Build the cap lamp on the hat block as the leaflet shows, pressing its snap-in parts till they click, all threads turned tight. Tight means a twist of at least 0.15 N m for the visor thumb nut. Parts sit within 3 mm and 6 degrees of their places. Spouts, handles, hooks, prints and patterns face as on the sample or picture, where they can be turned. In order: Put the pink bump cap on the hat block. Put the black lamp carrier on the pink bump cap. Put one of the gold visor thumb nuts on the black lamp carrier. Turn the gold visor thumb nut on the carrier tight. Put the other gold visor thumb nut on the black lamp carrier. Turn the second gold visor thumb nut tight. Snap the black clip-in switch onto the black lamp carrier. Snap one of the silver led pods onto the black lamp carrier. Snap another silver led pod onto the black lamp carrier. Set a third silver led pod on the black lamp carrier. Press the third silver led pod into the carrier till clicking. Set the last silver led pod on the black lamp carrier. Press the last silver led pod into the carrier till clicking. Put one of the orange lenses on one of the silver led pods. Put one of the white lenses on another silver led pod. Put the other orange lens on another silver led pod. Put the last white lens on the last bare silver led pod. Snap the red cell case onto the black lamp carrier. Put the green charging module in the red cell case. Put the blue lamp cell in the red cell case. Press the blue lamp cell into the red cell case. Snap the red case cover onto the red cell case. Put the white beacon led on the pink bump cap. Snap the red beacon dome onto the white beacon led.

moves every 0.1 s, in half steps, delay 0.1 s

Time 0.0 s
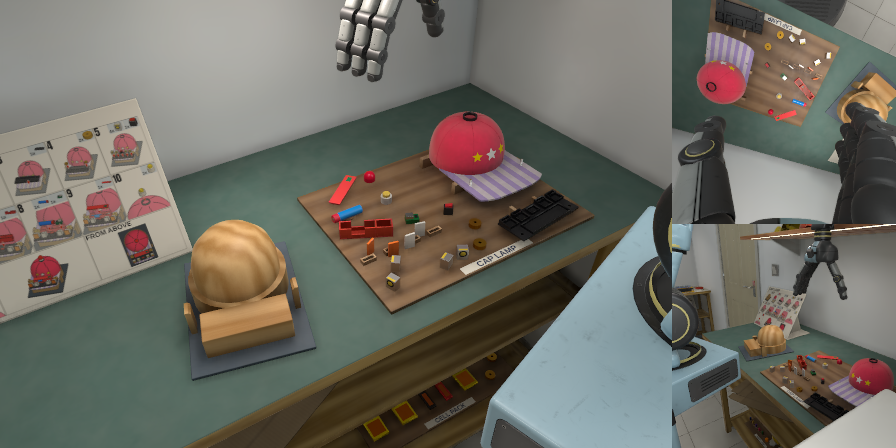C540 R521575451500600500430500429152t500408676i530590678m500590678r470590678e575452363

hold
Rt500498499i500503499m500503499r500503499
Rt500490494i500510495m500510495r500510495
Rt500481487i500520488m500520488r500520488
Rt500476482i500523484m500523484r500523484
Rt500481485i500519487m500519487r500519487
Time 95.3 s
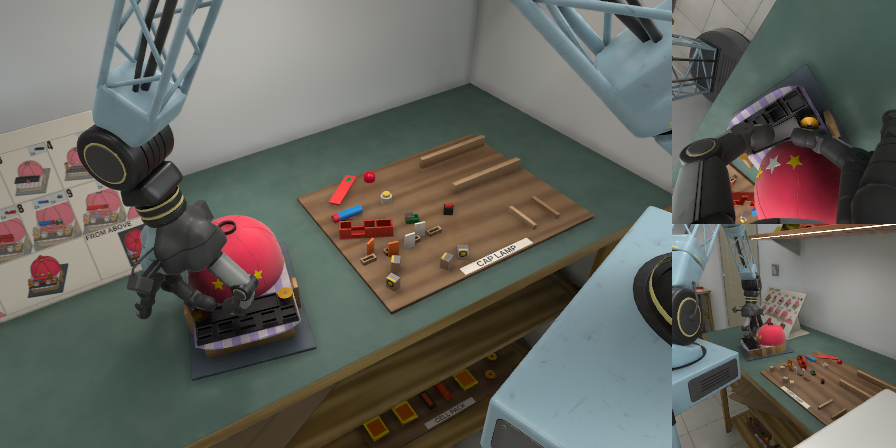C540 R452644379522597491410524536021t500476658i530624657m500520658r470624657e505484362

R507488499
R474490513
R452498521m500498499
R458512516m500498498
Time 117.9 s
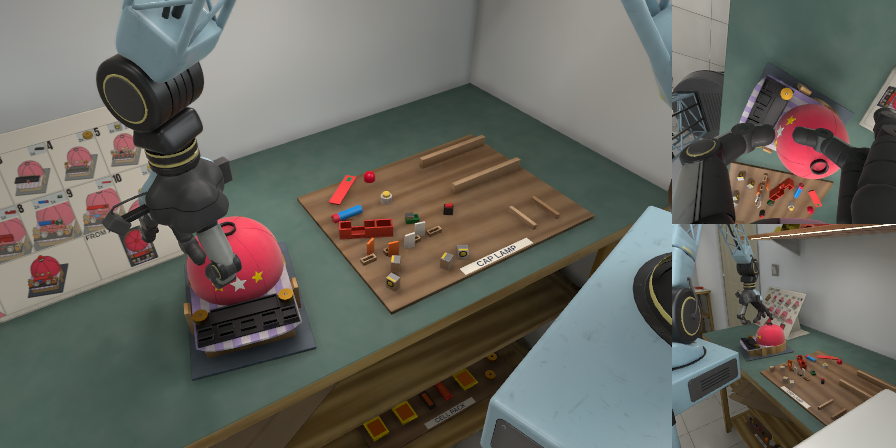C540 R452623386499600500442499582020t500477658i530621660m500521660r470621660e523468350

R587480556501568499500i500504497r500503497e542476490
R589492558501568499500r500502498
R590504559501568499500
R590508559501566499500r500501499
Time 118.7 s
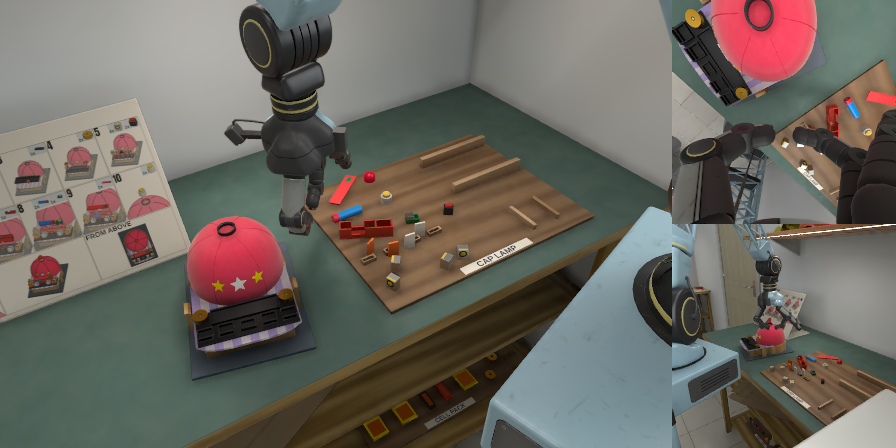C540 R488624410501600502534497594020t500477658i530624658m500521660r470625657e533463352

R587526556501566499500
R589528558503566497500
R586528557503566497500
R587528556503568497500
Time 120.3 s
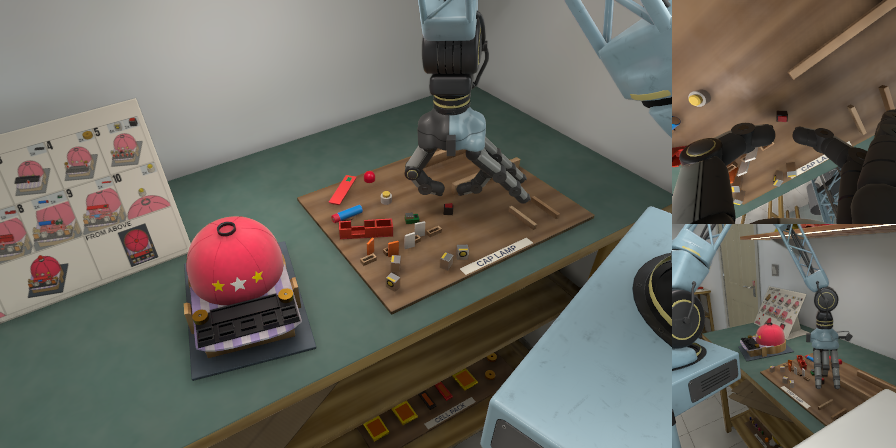C540 R547648449507600498598493483020t500477658i530624658m500521660r470625657e524480388

R499500499500500500500
hold
hold
R499514501
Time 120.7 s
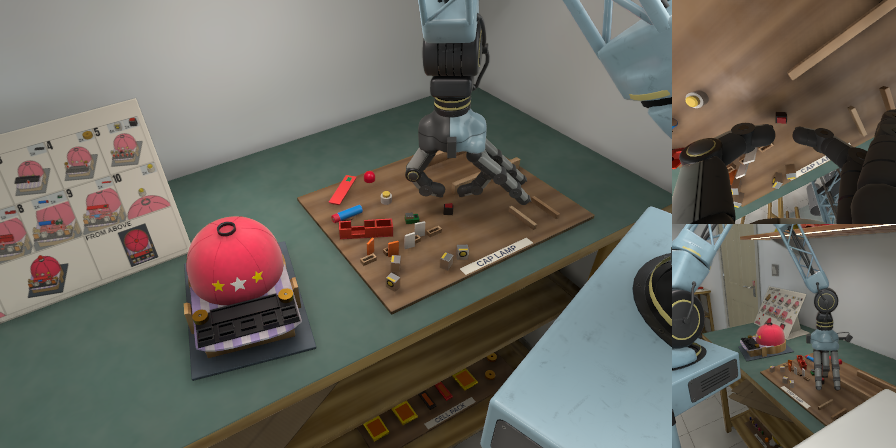C540 R547648449507600499598493483020t500477658i530624658m500521660r470625657e524481389

R499530501500498500500
R500536503
R501528501
R500520500500500500500
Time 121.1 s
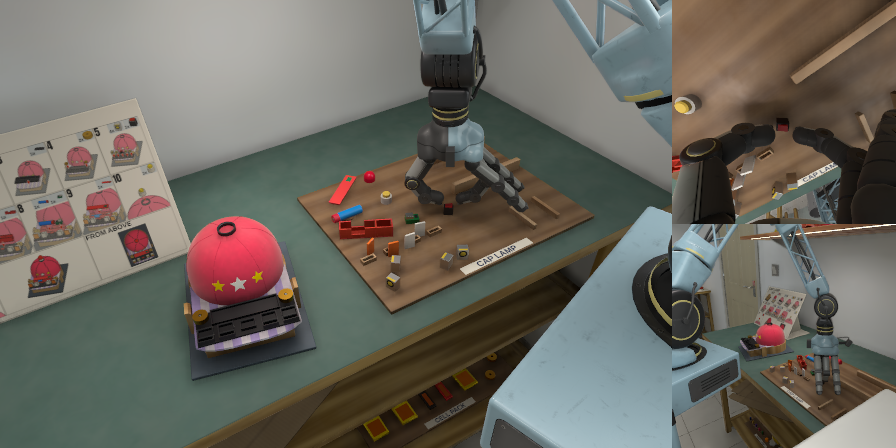C540 R547654449507600498598492484020t500477658i530624658m500521660r470625657e523484393

R500514500
R500508500
hold
hold
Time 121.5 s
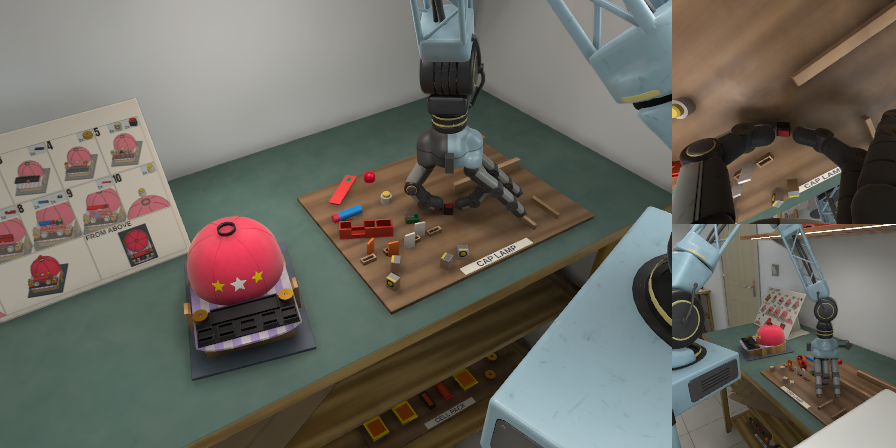C540 R547656449507600498598492484020t500477658i530624658m500521660r470625657e523486395

hold
Rt500502500m500498500
Rt500505500m500495500
Rm500495500
Rt500504500m500495500
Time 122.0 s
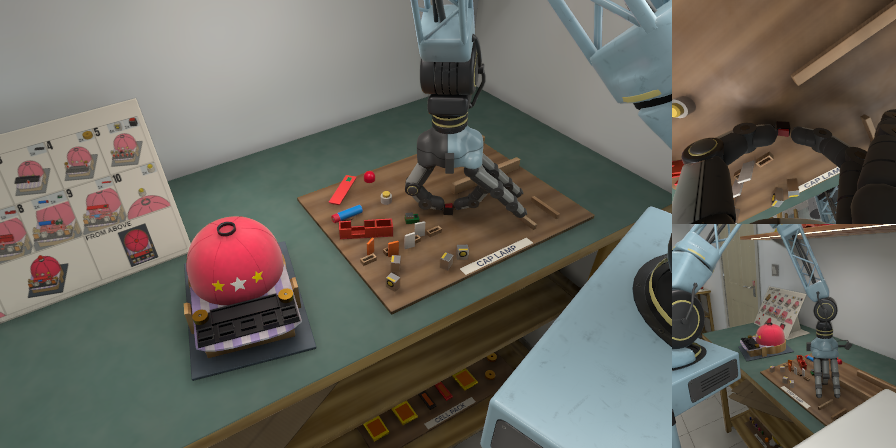C540 R546656449507600498598492484013t500481658i530624658m500517660r470625657e523486395

Rt500503500m500495500
Rt500499500m500498499
R500498500t500501498i500498501m500495497r500496504
R500486500t500503498i500497503m500494497r500494505
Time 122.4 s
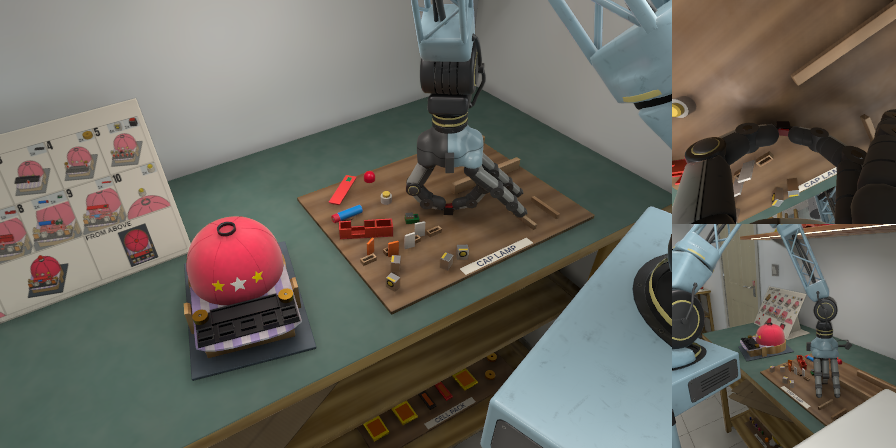C540 R546656449507600498598492484011t500481658i530623659m500515660r470624657e523486395

R497470497i500497502m500495498r500493506
R484454485t500504498i500499501m500495498e489474448
R464446468500496500500t500505498i500499501m500494497r500494504
R434450447500492500500m500493497r500495504
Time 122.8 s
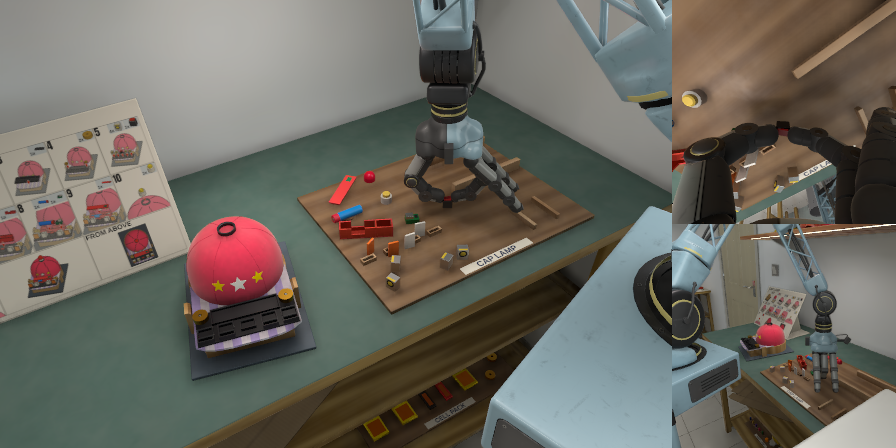C540 R545649447507600498598493484010t500481658i530617664m500515660r470618663e523482390

R415460428500488500500t500506497i500499501m500492496r500494504
R401472416499484499500i500498502m500491496r500494504
R396480413499482499500
R393486410500484500500t500507496i500497502m500489495r500494503
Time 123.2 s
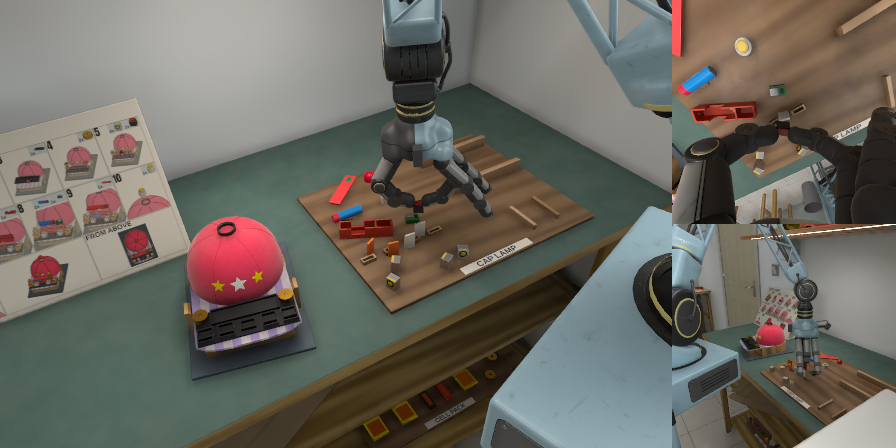C540 R524641430508600500600492495010t500481658i530614666m500515660r470609669e518475366

R393488410499484501500t500508496i500498501r500494503
R393486410499482501500i500499501m500488494r500494503
R393488413499482501500t500509495i500501499m500487493r500495503
R393488413500482500500t500510495i500502499m500486493r500495503
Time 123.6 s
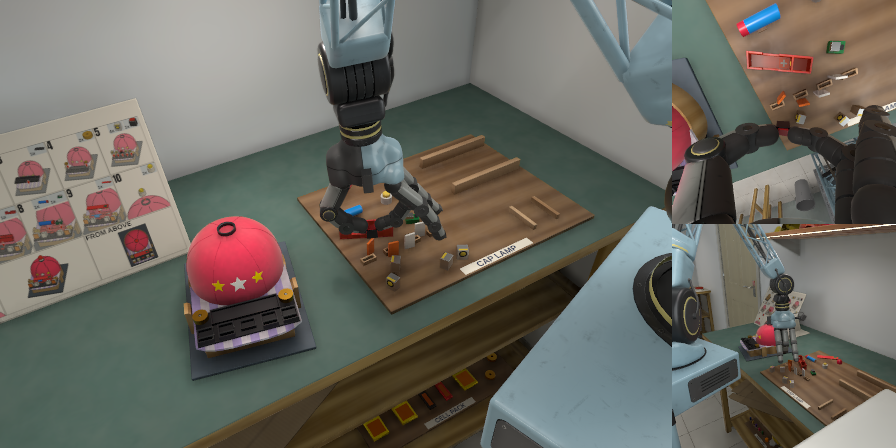C540 R503639412508600501599492507010t500481658i530609670m500515660r470602672e515473348

R395488412500482500500i500501499m500485492r500495503
R392486412499482501500t500510494i500500499r500496502
R395488412499484501500i500499500r500496502
R396490416499484501500i500495503
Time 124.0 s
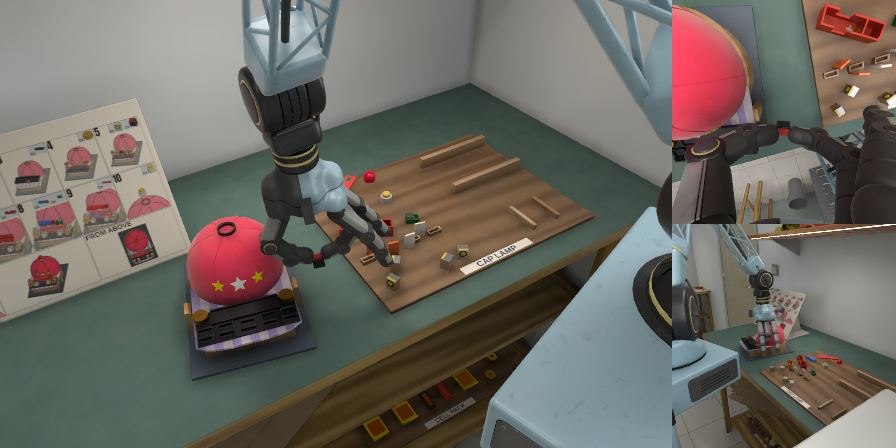C540 R481636394508600502598492519010t500482658i530608670m500515661r470597675e512474332

R400494418499486501500i500492505r500498501
R414502427499488501500
R430510442
R455520462
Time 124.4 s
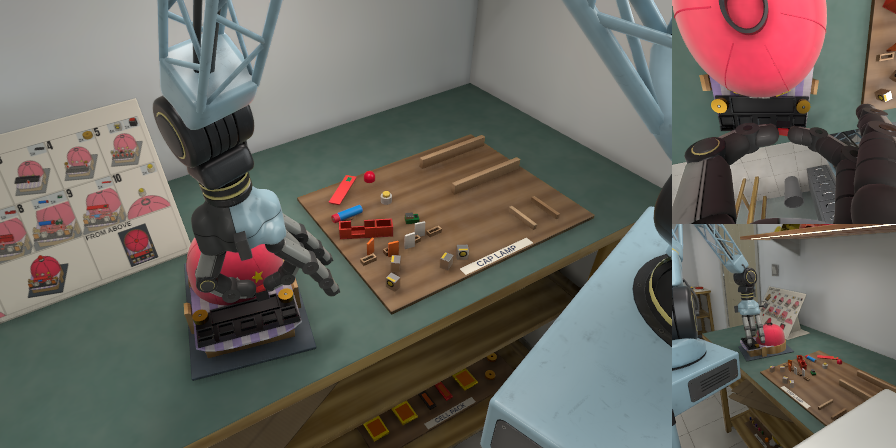C540 R464636379508600502596492527010t500481658i530601674m500515661r470595676e509478322

R476524482
R492520494
hold
hold
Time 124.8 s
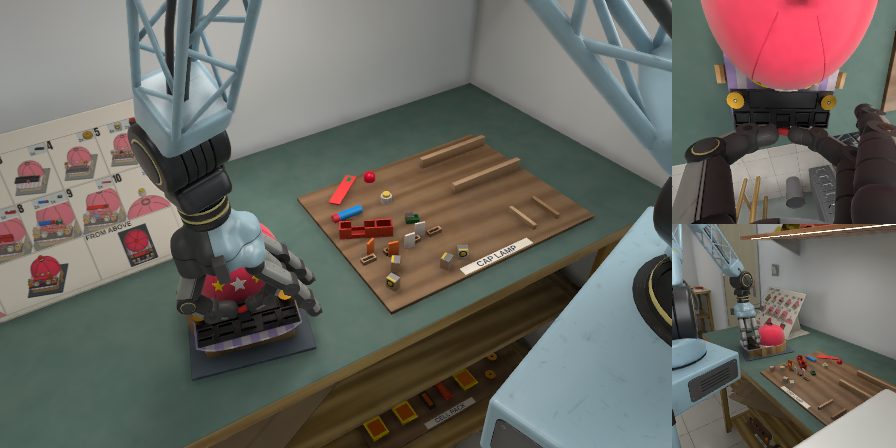C540 R460640376508600502596492526010t500482658i530600675m500515661r470595676e506481321

hold
hold
R501506501500498503500
R504510502
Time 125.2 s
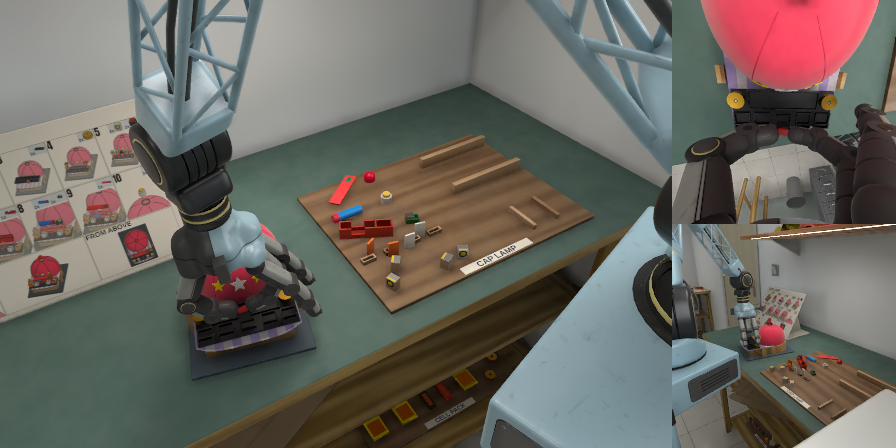C540 R460640376507600502596493527010t500481658i530600675m500515661r470595676e506481321

R504514502500500503500
R503512500
R500512500
R501510501
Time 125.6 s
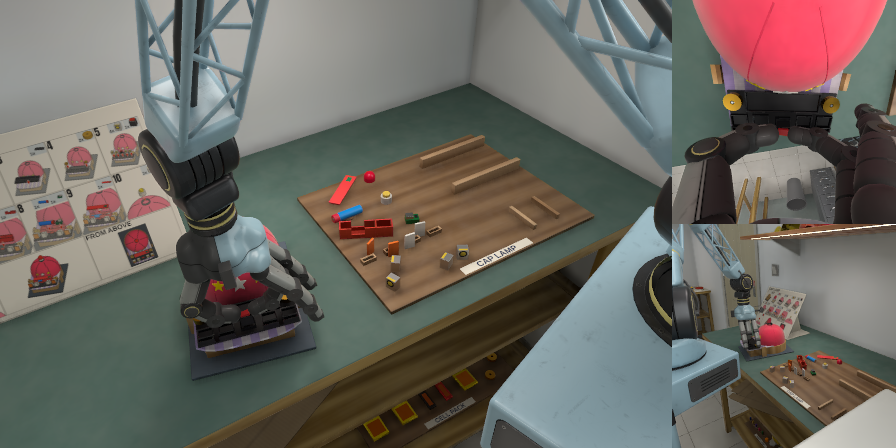C540 R461643376506600502596494527010t500482658i530600675m500515661r470595676e505481323

hold
R500504500
hold
hold
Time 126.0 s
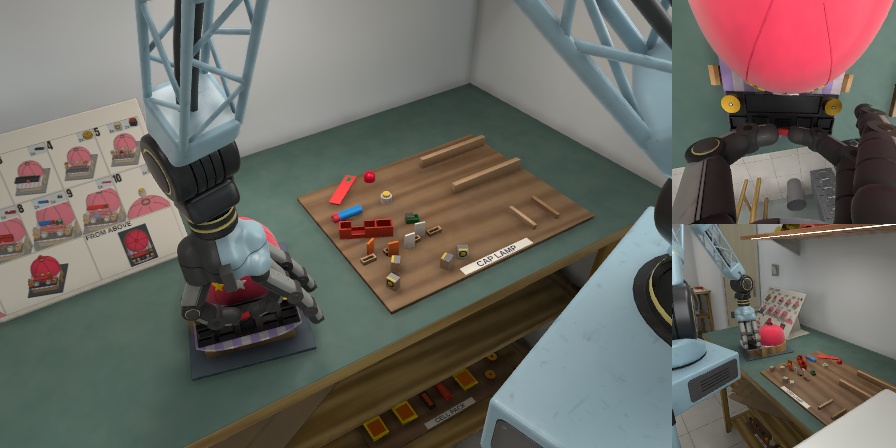C540 R461644376506600502596494527010t500481658i530600675m500515661r470595676e504482323

hold
R503506500t500512493i500500499m500482490
R501512501t500517489i500501499m500474484r500501499
R501518501t500518488i500499500m500473482
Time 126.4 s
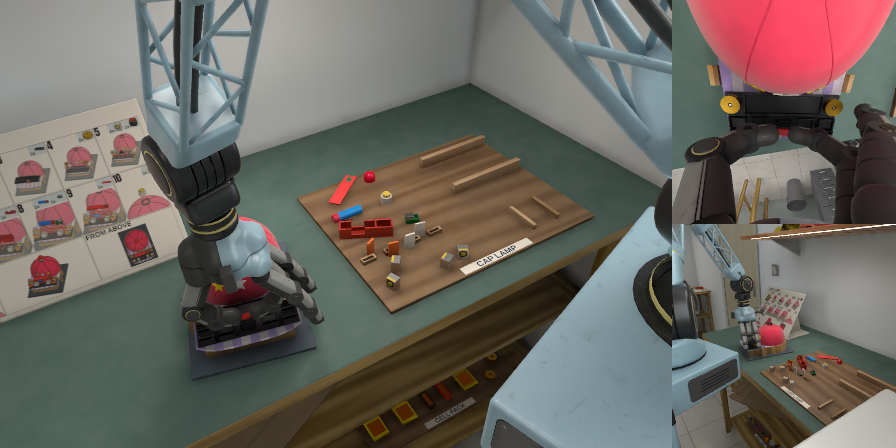C540 R461644376505600502596494527010t500482658i530600674m500515661r470595676e504482323

R500526500i500496502m500472482r500499500
R503528500500500500500t500518489m500471481
R503532500
R503534500
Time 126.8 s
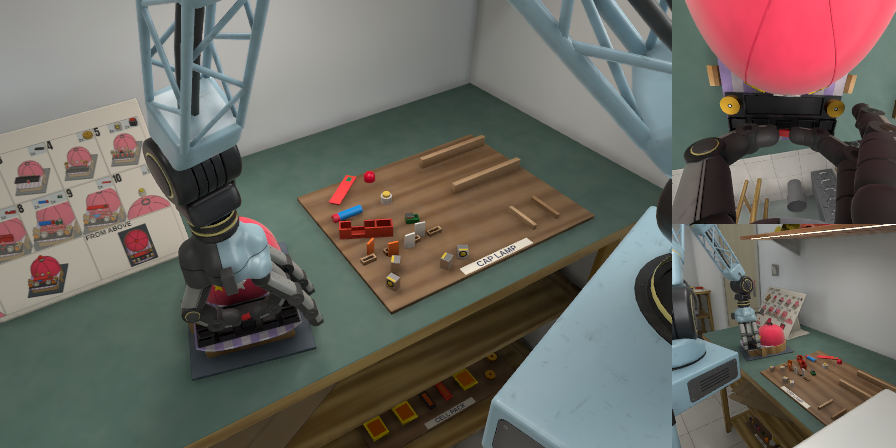C540 R460645376505600502596495527011t500482656i530597676m500516659r470595676e503482324

R503534500
Rt500517492i500498500m500471484
hold
R503522500
R503512500
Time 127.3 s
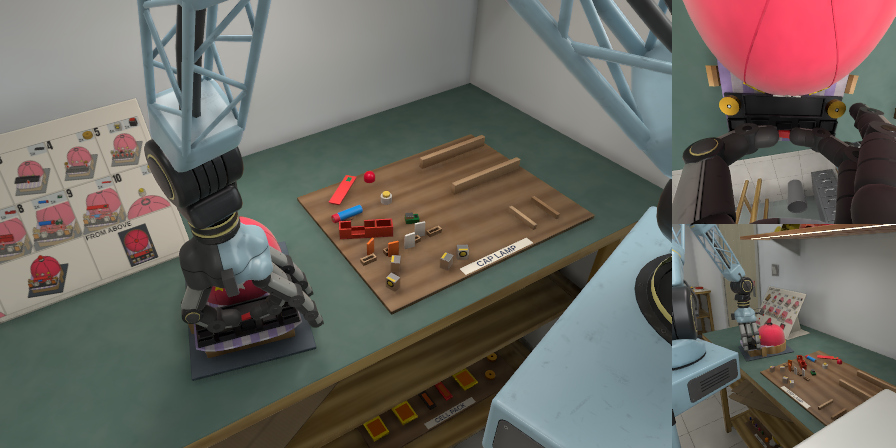C540 R460645376504600502596495527011t500482656i530594676m500516658r470595676e503482324

R503504500
R503498500
hold
hold
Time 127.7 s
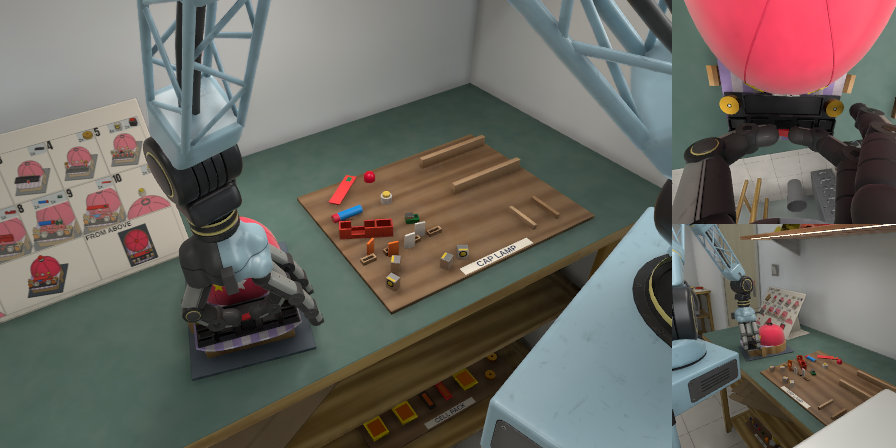C540 R461645376505600502596495527010t500481658i530594676m500515660r470595676e504482324

Rt500518489m500472481
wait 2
R500500500t500510495m500485492
Rt500500501m500499500
R500496500t500499500m500501500
R500490500
R503478500t500498500m500502500e512490489
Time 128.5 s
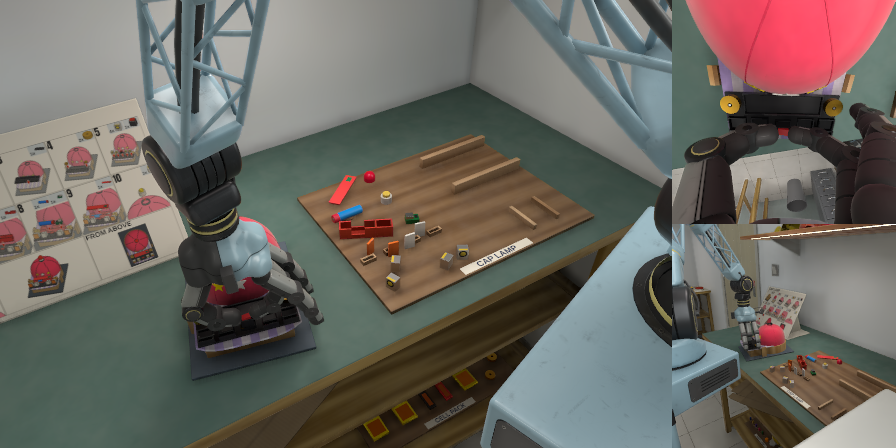C540 R461644376505600502596495527011t500481658i530594676m500515660r470595676e505481323

R507466502t500497500i500509496m500503500r500509496e520482490
R526460511t500496500i500516491m500505500r500516492e533472500
R550460526499502501500i500517491r500517490e542464514
R581472540498508504500t500499500i500516490r500516489e548460530
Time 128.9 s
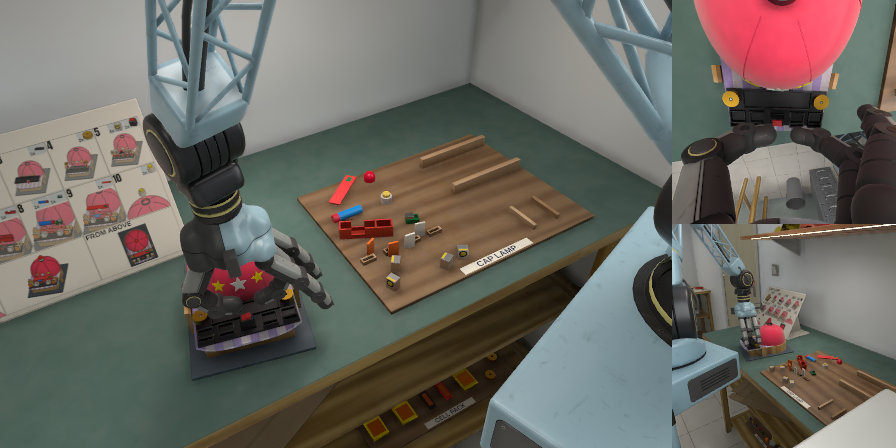C540 R466636379505600501596495527019t500477658i530608669m500520661r470609669e511476323

R602484548498512504500i500513491r500514490e548460545
R616498555498514504500i500511492
R620504559500514503500i500507494r500506495
R621510558500514503500
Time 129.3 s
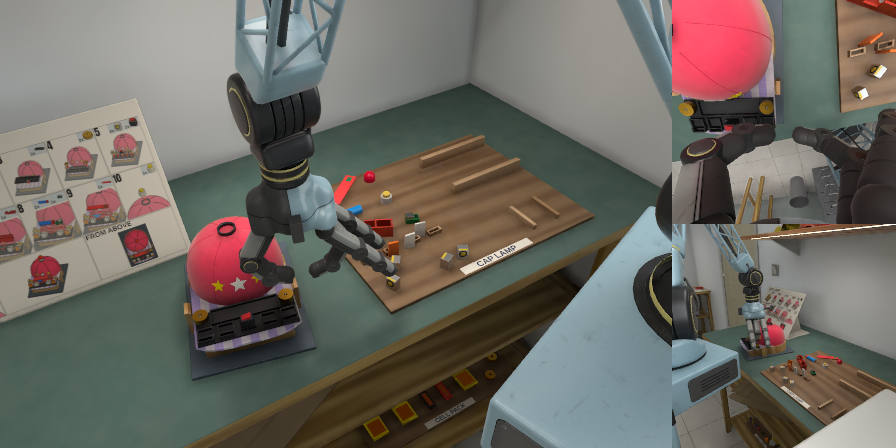C540 R487635390501600500598499518020t500477658i530623658m500521661r470623659e521468335

R616512555500514503500i500502498e533482564
R610512552500512503500i500505496e530486561
R603510550500512503500e529490560
R605510549500512503500i500502498e518496553
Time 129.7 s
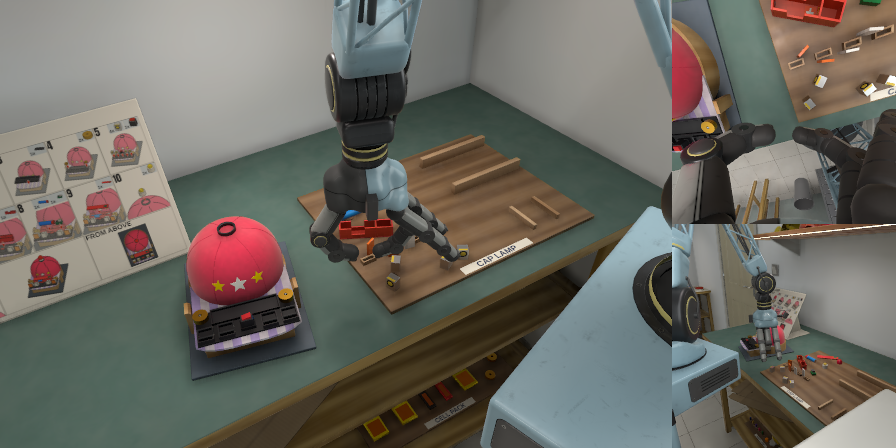C540 R510637400498600499600502509020t500477658i530625657m500521661r470624657e528465348

R612512553500514503500e500506545
R616516555500514503500e482518543
R616518555501514504500e465530545
R607520552501512504500e460536554
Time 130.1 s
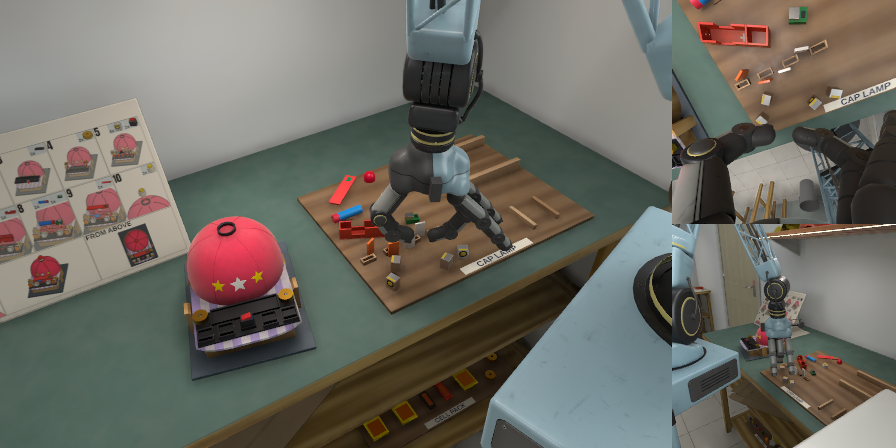C540 R533640411494600499600506499020t500477658i530625657m500521661r470624657e526468359

R590524543501508501500e475534565
R566530532e496524571
R539532519e506518561
R516526509
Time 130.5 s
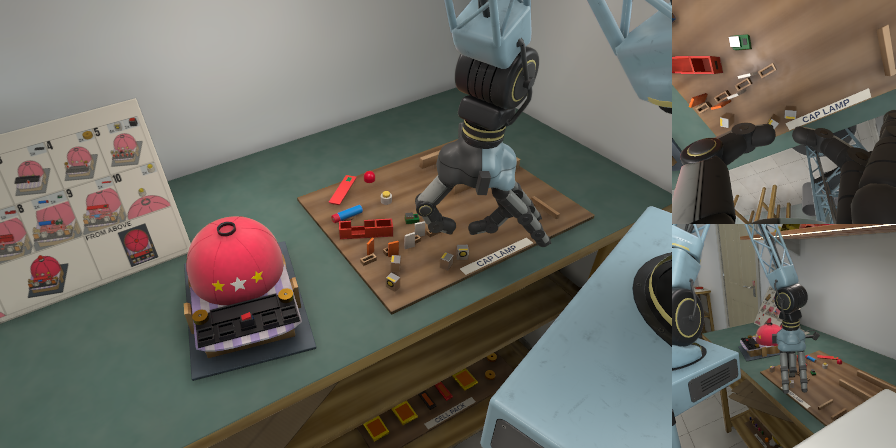C540 R547644418493600500600507496020t500477658i530625657m500521661r470624657e523472369

R504514502
hold
hold
hold
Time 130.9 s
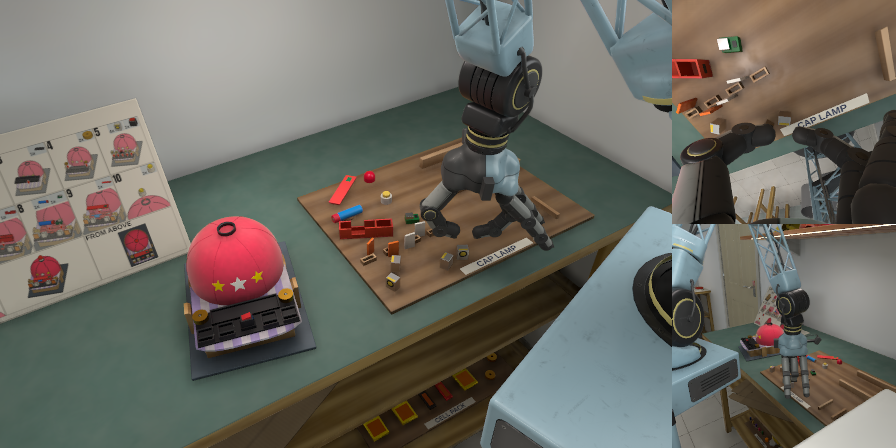C540 R548647419494600500600506496020t500477658i530625657m500521661r470624657e524474375

R500514500
R500530500500498500500
R501534501
R501528501
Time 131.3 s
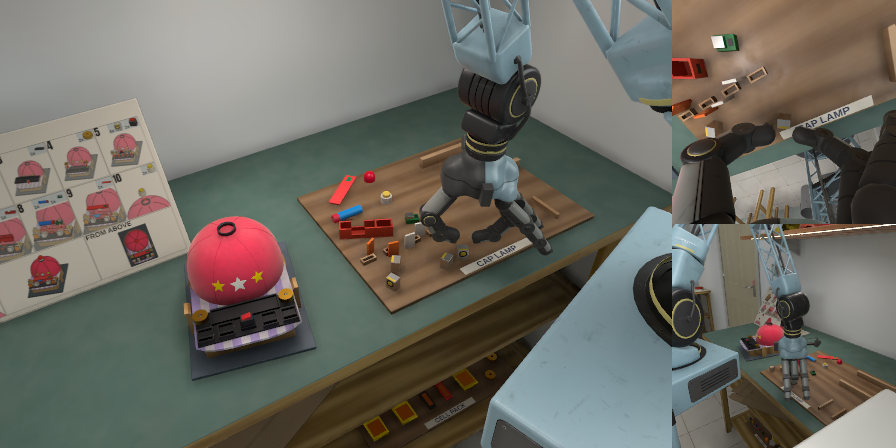C540 R548652419494600499600506497020t500477658i530625657m500521661r470624657e521478379

R500520500
R500514500
R499508501
hold
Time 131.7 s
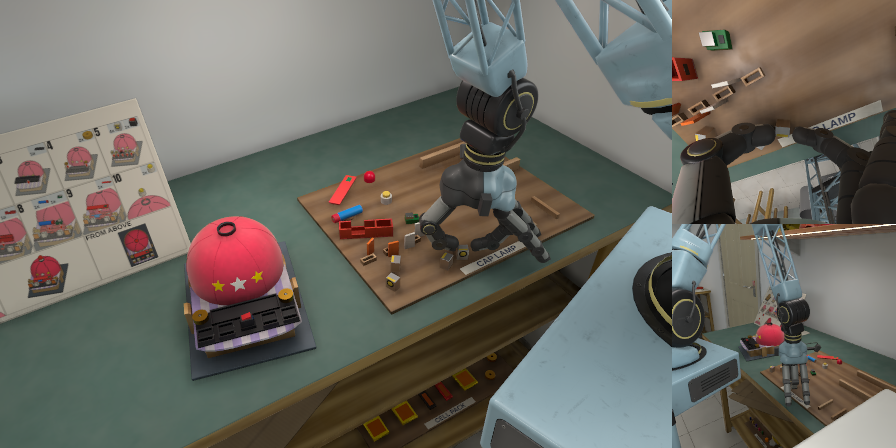C540 R548655419494600499600506497020t500477658i530625657m500521661r470624657e520480382

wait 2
Rt500504500m500496500
Rt500505500m500494500
Rt500505500
Rt500504499m500494499
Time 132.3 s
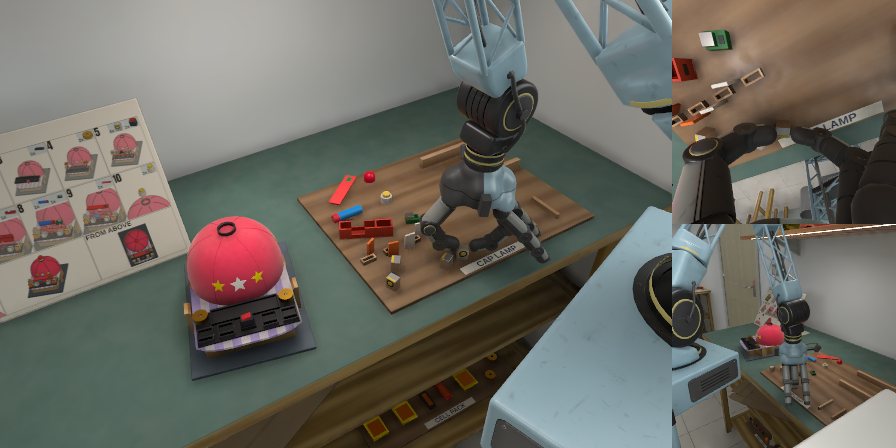C540 R548655419494600500600506497013t500481658i530625657m500517661r470624657e520480382

Rt500500499i500499501m500496498
Rt500501498i500495504m500494497r500496503
R500492500t500503498i500494505m500493497r500493506
R499478499i500494505m500494497
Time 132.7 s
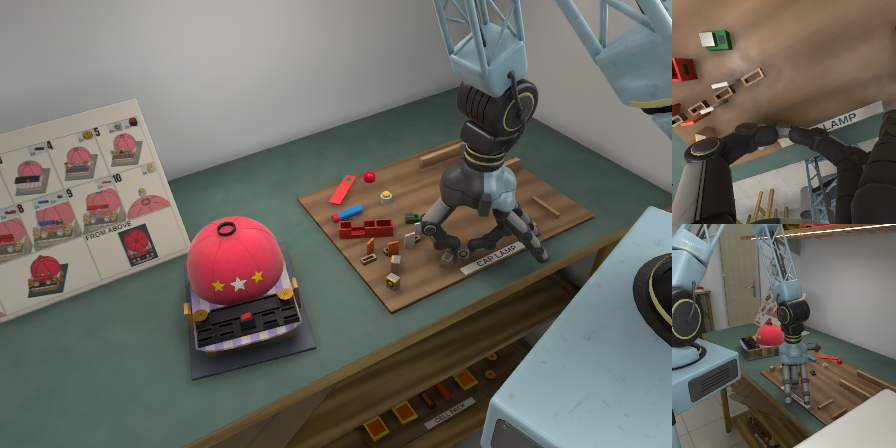C540 R548655419494600500600506497011t500480658i530622659m500515660r470622659e520480382

R491462492t500505497i500493505r500494505
R474450483500498500500t500506497i500493505m500493497r500493505
R448446471500494500500i500493505e532448421
R419452457500490500500i500494504m500492496r500494504e550444426
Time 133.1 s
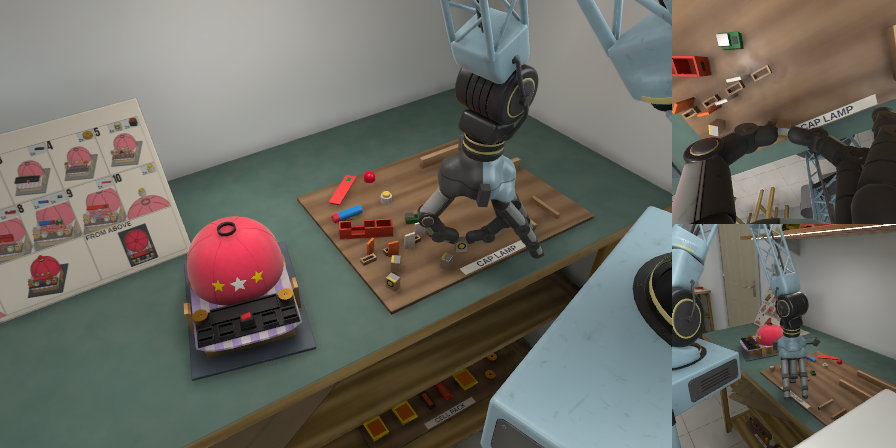C540 R544647417493600500600507498011t500480658i530614665m500515660r470614666e526471370

R398462449500486500500t500507496i500494504m500491495r500494504e557450441
R386470444500484503500i500495503m500490495r500494504e549462453
R380476441500482503500t500508496i500495503m500489495r500495503e533474462
R379480439498484504500i500495503m500488494r500495503e522484470
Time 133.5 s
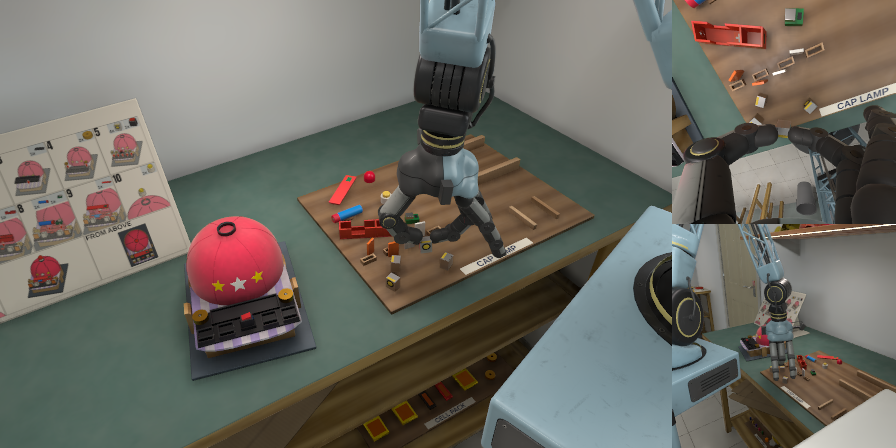C540 R524639406493600499599507507011t500480658i530607670m500515660r470607670e535463359

R380482441498484504500t500509495i500495503r500495502e509490474
R380482441498484504500i500495503m500487493r500495502e494498466
R380484441498484504500t500510494i500495502m500486492r500496502e476504457
R382488439497484503500i500495502m500485492r500496502e467510454
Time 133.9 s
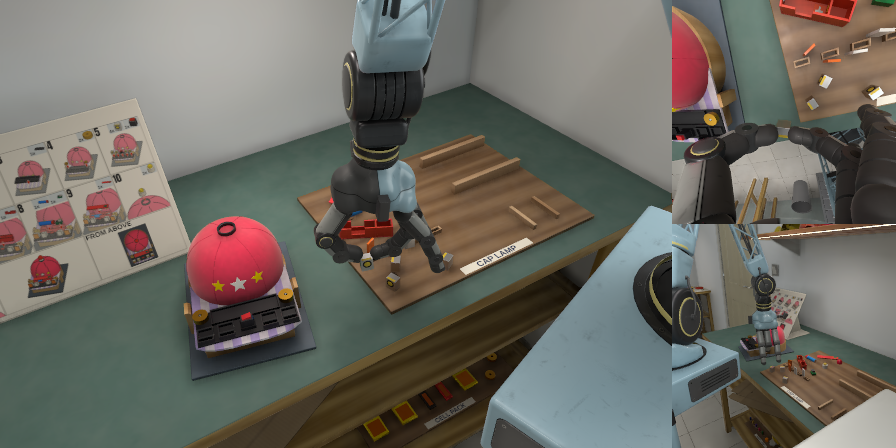C540 R499636394492600498598508519011t500481659i530601673m500515661r470601673e533462351

R393494446499486501500i500496502r500496502e465514461
R411502454500492503500e465516472
R437512468500496503500i500498501r500497502e467516487
R463522482e470518503
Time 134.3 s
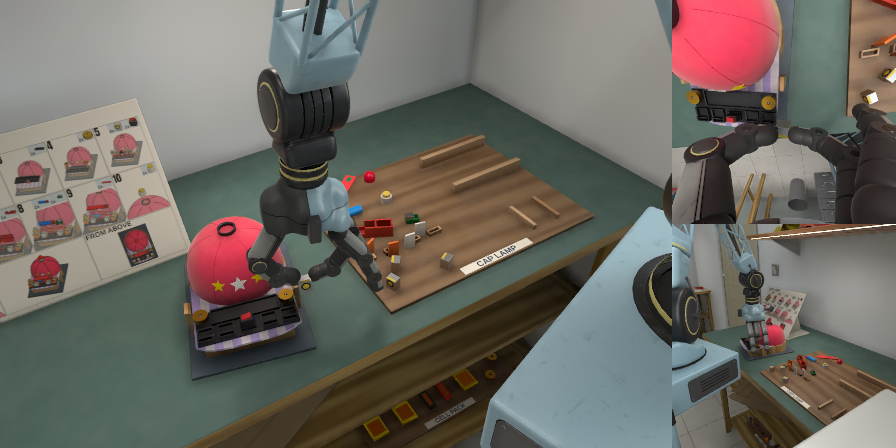C540 R480635384492600498596509527011t500481659i530597675m500515661r470597675e527465345

R485524495e480516510
Re492506509
hold
hold
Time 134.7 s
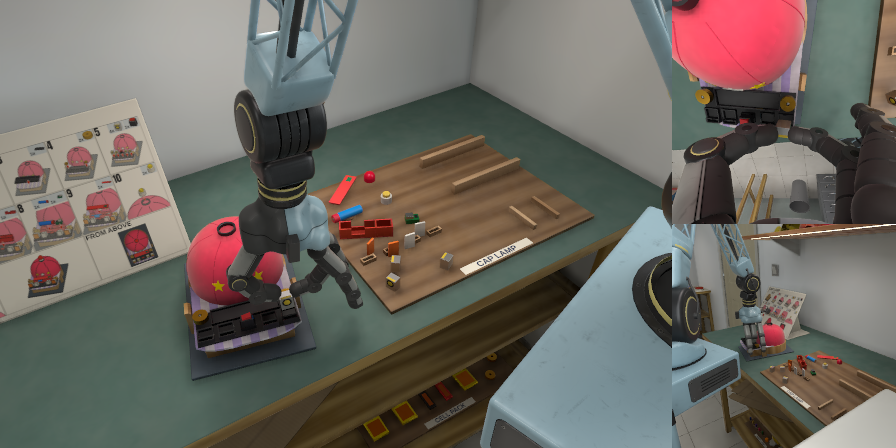C540 R475639381491600497596510527011t500481659i530595676m500515661r470595676e523467345

hold
R500506500500500503500
R501512501498500504500
R501516501498500504500
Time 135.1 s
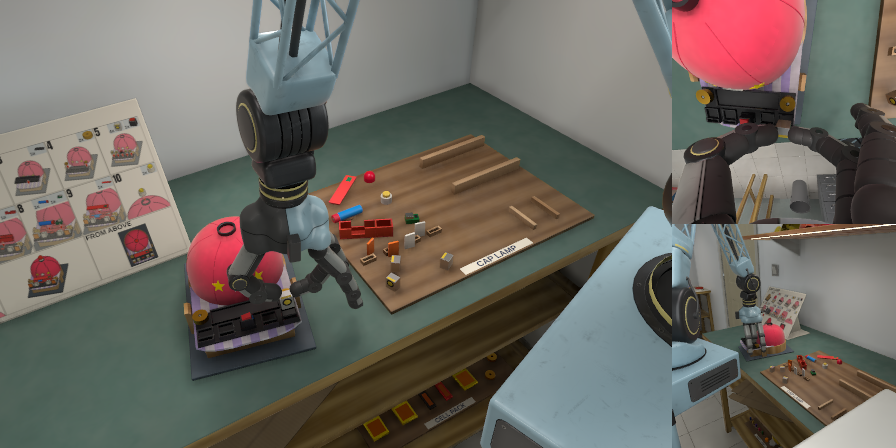C540 R475639381490599497596511527011t500481659i530595676m500515661r470595676e523468347

R501514501
R501512499
R501508499
R500506500
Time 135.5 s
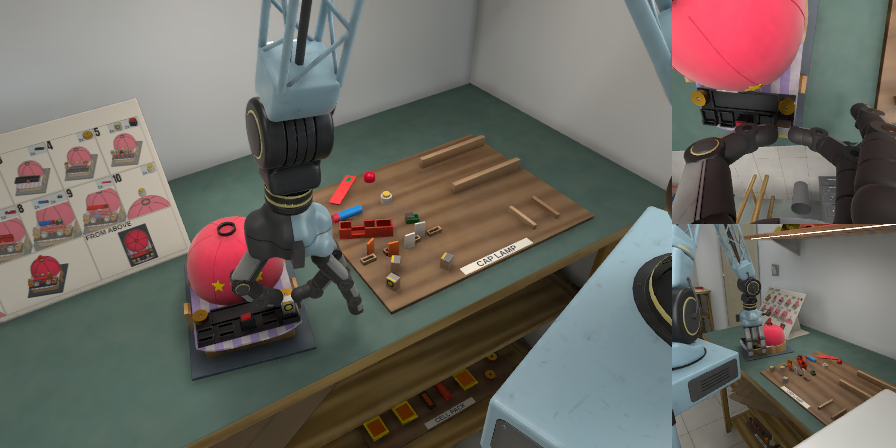C540 R476642381488599496595512527011t500481659i530595676m500515661r470595676e522469350

R500504500
hold
hold
hold
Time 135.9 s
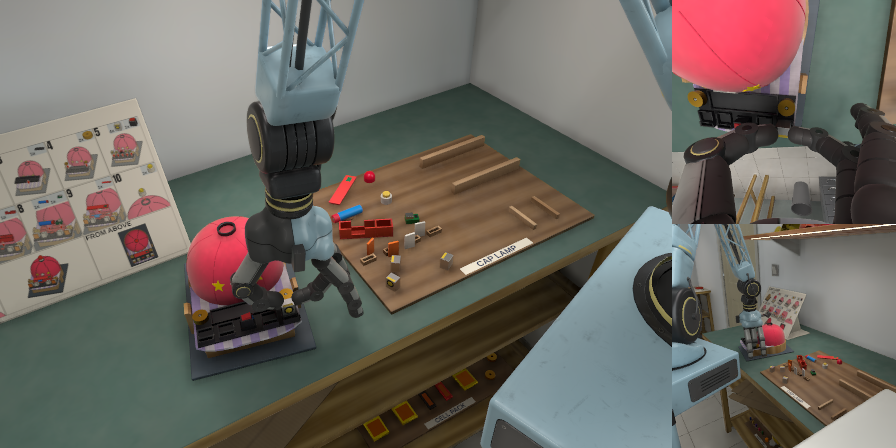C540 R475643381488599496596512527011t500481659i530595676m500515661r470595676e521469350

R500506500t500512493m500483490
R500512500t500518489i500501500m500475484r500501499
R500516500t500518488m500473482
R500524500i500499500r500500499
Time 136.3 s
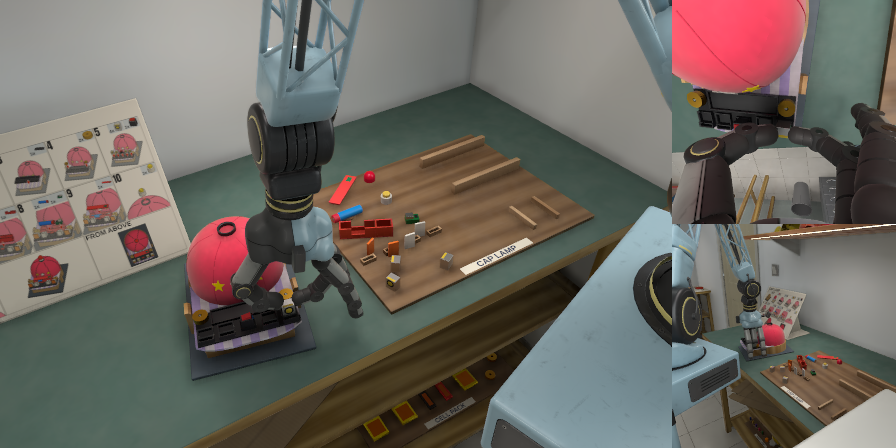C540 R475644381488599497595513527011t500481658i530597676m500515660r470595676e521469351

R501528501500500500500t500518489m500472482r500499500
R500530500
R500532500
R500534500
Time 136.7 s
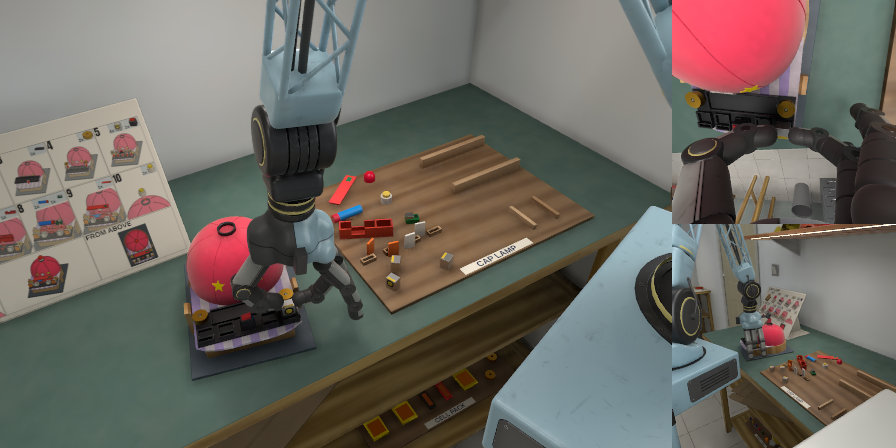C540 R475644381487599497595514527012t500480656i530595676m500515658r470595676e521470353

hold
R500530500
R500522500
R500512500
R500504500
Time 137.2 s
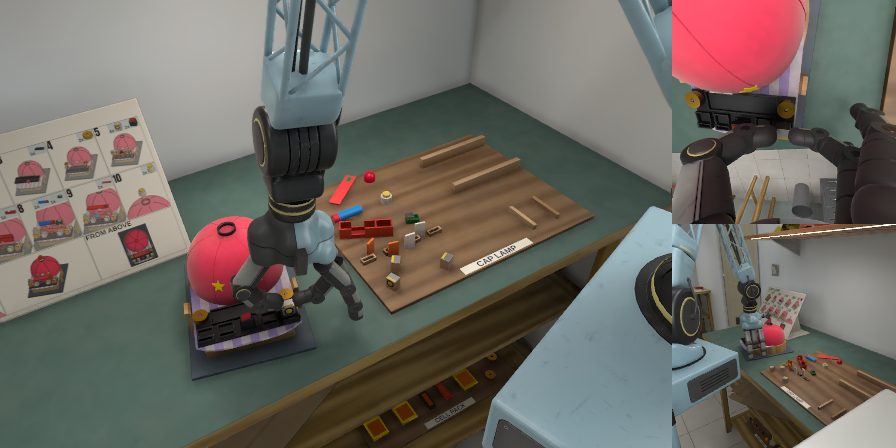C540 R476644381487599496595514527012t500479656i530595676m500515658r470595676e521470352

R500498500
hold
R500500500
hold
